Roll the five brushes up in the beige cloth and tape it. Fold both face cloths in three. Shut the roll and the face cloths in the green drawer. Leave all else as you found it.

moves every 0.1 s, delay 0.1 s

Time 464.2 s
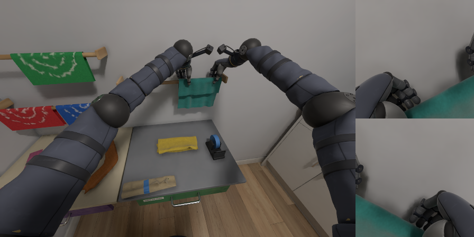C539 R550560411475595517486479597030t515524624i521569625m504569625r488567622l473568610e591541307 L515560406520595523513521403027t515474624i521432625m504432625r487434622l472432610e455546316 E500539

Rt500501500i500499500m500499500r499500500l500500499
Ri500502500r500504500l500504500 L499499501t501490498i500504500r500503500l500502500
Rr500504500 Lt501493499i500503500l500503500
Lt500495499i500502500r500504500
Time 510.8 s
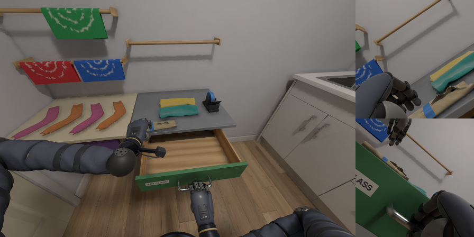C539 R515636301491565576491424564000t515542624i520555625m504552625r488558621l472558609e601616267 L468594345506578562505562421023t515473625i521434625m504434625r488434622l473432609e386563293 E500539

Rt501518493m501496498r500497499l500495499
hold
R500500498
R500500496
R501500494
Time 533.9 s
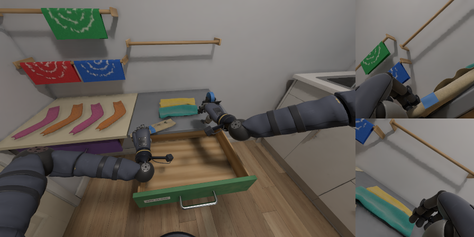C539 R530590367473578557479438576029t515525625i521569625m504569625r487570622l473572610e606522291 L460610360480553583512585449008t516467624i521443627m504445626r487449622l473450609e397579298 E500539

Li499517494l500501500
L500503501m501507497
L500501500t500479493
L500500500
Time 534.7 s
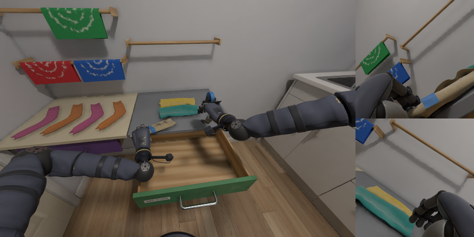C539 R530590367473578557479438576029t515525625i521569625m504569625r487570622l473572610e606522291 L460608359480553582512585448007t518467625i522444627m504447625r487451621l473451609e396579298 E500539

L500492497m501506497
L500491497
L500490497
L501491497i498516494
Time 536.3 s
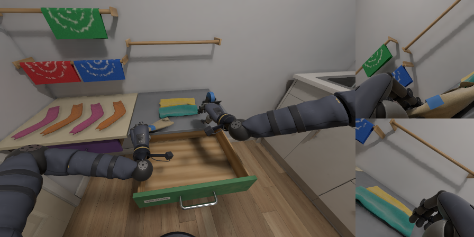C539 R530590367473578557479438576029t515525625i521569625m504569625r487570622l473572610e606522291 L460602357480553582512585448006t517467625i524445627m504448626r488452620l473451609e395577298 E500539

Lt500475491i496518493m500508496
hold
Lt500474491i495518493
hold
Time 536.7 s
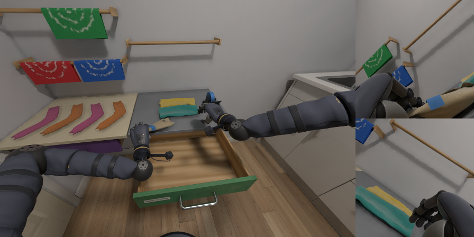C539 R530590367473578557479438576029t515525625i521569625m504569625r487570622l473572610e606522291 L460602357480553582512585449005t517468625i526446627m503449626r488452620l473451609e395577298 E500539

hold
hold
Lm502508496
hold
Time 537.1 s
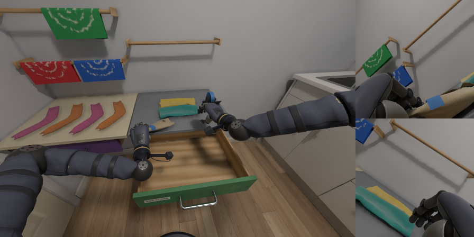C539 R530590367473578557479438576029t515525625i521569625m504569625r487570622l473572610e606522291 L461602357480553582512585448005t517467625i525445627m503449626r488452620l473451609e395577298 E500539

hold
L500499500499501500500
L501497500498502500500
L502495500496503500500e496490500
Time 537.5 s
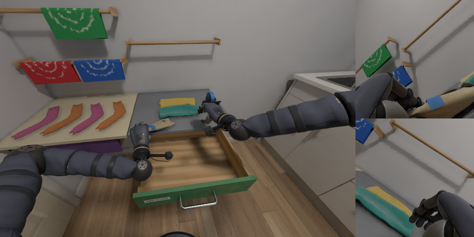C539 R530590367473578557479438576029t515525625i521569625m504569625r487570622l473572610e606522291 L461602357482554582512584447005t517467625i525445627m504449626r488452620l473451609e395576297 E500539

L502493500494504500500
L503492500493504499500
L503492499493505499500
L503492499494505499500
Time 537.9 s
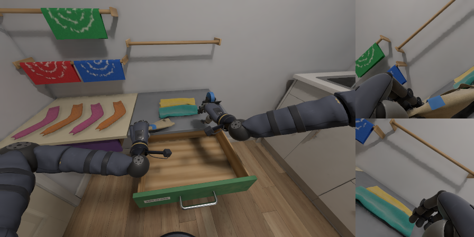C539 R530590367473578557479438576029t515525625i521569625m504569625r487570622l473572610e606522291 L462599357488562578509579439005t517467626i525445627m504450626r488452620l473451609e392571297 E500539

L502493500495505499500
L502494500496504499500
L501495500497503500500
L501498500498501500500
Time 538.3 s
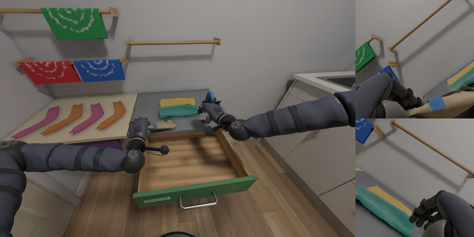C539 R530590367473578557479438576029t515525625i521569625m504569625r487570622l473572610e606522291 L463597357493566574506575434005t517467625i525445627m504449626r488452620l473451609e389568295 E500539

hold
hold
hold
hold
hold
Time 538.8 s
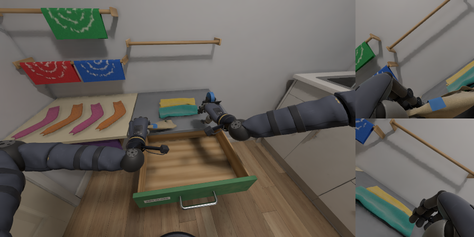C539 R530590367473578557479438576029t515525625i521569625m504569625r487570622l473572610e606522291 L463597357493567574507574434005t517467625i525445627m504450626r488452620l473451609e389568295 E500539

hold
hold
hold
R502499500
R507498500500501499500
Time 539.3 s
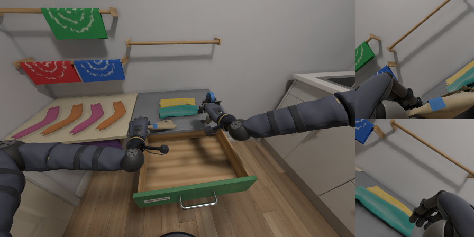C539 R530590367473578557479438576029t515525625i521569625m504569625r487570622l473572610e607522291 L463597357493567574507574434005t517467625i525445627m504450626r488452620l473451609e389568295 E500539

R513497501500502498500
R519496501500502497500
R525495500500503496500
R531493499499504496500
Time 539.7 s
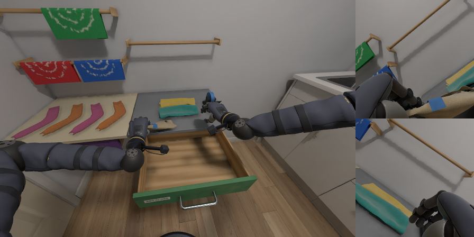C539 R537589368477579557479439576029t515525625i521569625m504569625r487570622l473572610e610520286 L463597357493567574507574434005t517467626i525445627m504450626r488452620l473451609e389568295 E500539

R535493498499504496500
R538492496499504496500
R540492493499504497500
R541493491499504498500e524504466
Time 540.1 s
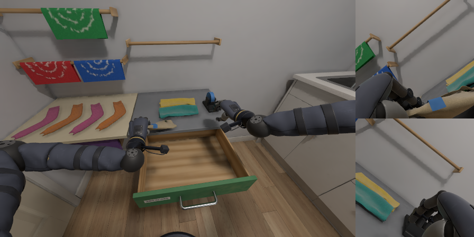C539 R553586366485581557480441578029t515525625i521569625m504569625r487570622l473572610e618518274 L463597357493567574507574434005t517467626i525445627m504450626r488452620l473451609e389568295 E500539

R540494488498504499500e524508464
R537495485498503500500e524511462
R532497482498502502500e522514462
R526500481497501505500e521520463
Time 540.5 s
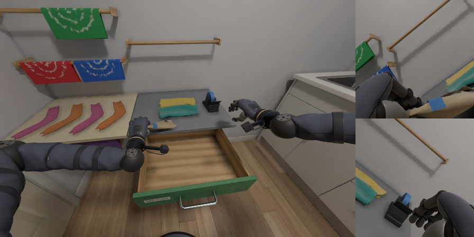C539 R570583360489582556484443580029t515525625i521569625m504569625r487570622l473572610e629524258 L463597357493567574506574434005t517467626i525445627m504449626r488452620l473451609e389568295 E500539

R520502481497500508500e519525464
R513503481497501512500e516531468
R505505482497502517500e513533473
R499506485495504523500e510536479
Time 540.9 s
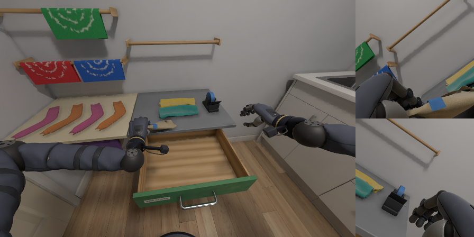C539 R577584352477581553493444583029t515525625i521569625m504569625r487570622l473572610e636537244 L463597357493567574506574434005t517467626i525445627m504450626r488452620l473451609e389568295 E500539

R494507488492506528500e508536483
R489508490490508532500e505537489
R485509492488509534500e503536495
R482510495487508533500e501535500
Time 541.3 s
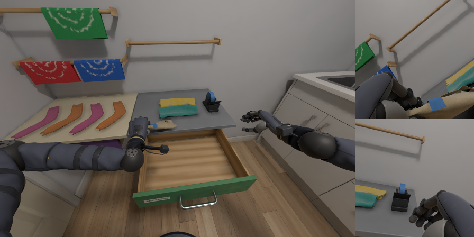C539 R572587347448571548524458588029t515525625i521569625m504569625r487570622l473572610e639552238 L463596357493567574506574434005t517467626i525445627m504450626r488452620l473451609e389568295 E500539

R479511498487506528500e499534506
R475512501489504521500e497534512
R470509504494501513500e494533519
R466509505497498505500e492531524
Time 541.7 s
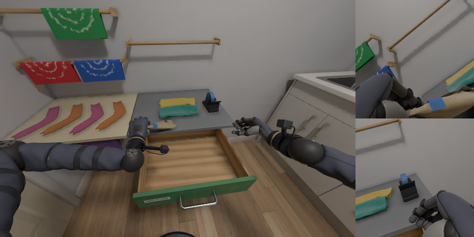C539 R561591346427554542542487590029t515525625i521569625m504569625r487570622l473572610e637568244 L463597357493567574506574434005t517467626i525445627m504450626r488452620l473451609e389569295 E500539

R464506507501495497500e489529529
R462504508504492491500e487524533
R460502507507491487500e485520535
R459499506508490484500e483514538
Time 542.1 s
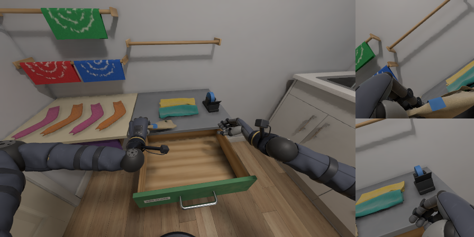C539 R545594349427558537533482593029t515525625i521569625m504569625r487570622l473572610e632579258 L463597357493567574507574434005t517467626i525445627m504450626r488452620l473451609e389568295 E500539

R458497505509490483500e482508539
R460496504510490483500e481503538
R462495502510490483500e481499536
R464494500510491484500e481495534
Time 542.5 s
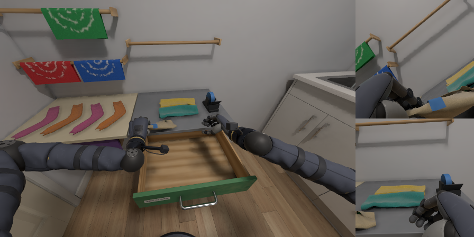C539 R528593351438570536511463592029t515525625i521569625m504569625r487570622l473572610e624581274 L463597357493567574507574434005t517467626i525445627m504450626r488452620l473451609e389568295 E500539

R467493500510491484500e482492531
R471493499510492484500e482491528
R475494498509493485500e483490525
R478494498508494487500e484489522
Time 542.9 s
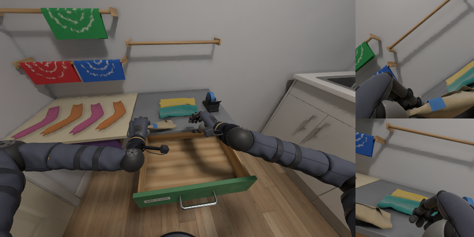C539 R515591351452578540489450586029t515525625i521569625m504569625r487570622l473572610e616577287 L463597357493567574507574434005t517467625i525445627m504450626r488452620l473451609e389569295 E500539

R481495498508495489500e487489518
R485495498507495490500e490489514
R488496498505496491500e491491512
R491497499504497493500e492493509
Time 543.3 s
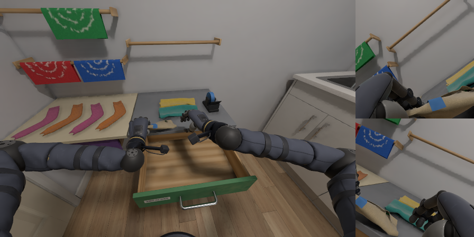C539 R507589351462581545474444579029t515525625i521569625m504569625r487570622l473572610e611572294 L463597357493567574507574434005t517467625i525445627m504450626r488452620l473451609e389569295 E500539

R494498499503498496500e494494506
R497499499502499498500
hold
hold
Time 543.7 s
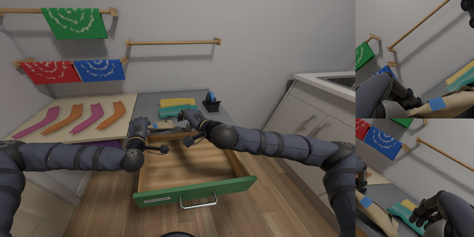C539 R505588350466581547469443576029t515525625i521569625m504569625r487570622l473572610e610571295 L463597357493567574506574434005t517467625i525445627m504450626r488452620l473451609e389568295 E500539

hold
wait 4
R499501501t500496500i500504500m500503500r500503500l500503500 L500501500500501500500
R497503503t500488500i500512500m500512500r500512500l500512500 L499502500500502500500
R494505506500499500500t500486500i500514500m500513500r500512500 L499503500500504500500
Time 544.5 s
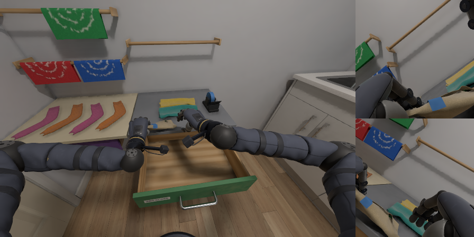C539 R505588351465581547469443576034t515523625i521571625m504571625r487572622l473574610e609571295 L463597357494567574506575434005t517467625i525445627m504450626r488452620l473451609e389568295 E500539

R492507509500499501500r500510500 L499504500500505499500
R491509511500499501500l500504499 L499505499500506499500
R490510511500499501500 L499506499501507500500
R489509511500498501500 L498506500501507499500
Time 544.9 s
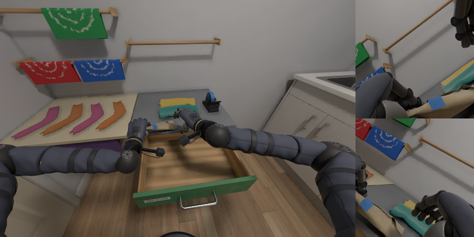C539 R501592355464581546468442575058t515511625i521583625m504583625r487584622l473585609e605574298 L463599357501566575501575434005t517467626i525445627m504450626r488452620l473451609e384569291 E500539

R489509511 L498506500500506499500e491497491
R490510511500499500500 L499505500500506499500e492496492
R491510511501499501500 L499505500501507499500t500473490e492497491
R490509511501498501500 L499506500500507500500
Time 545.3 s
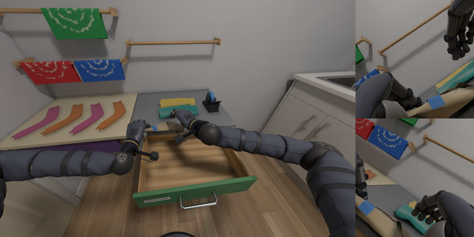C539 R496596360462580546467442574058t515510625i521583625m504583625r487584622l473586609e601577300 L463601357510565576496576435005t517468626i525445627m504450626r488452620l473451609e381568287 E500539

R490508511 L499506500500507500500
R490508510500499501500 L499505500500507499500
R492508509500499501500 L499505500500506500500
R494505507 L499504500500504500500
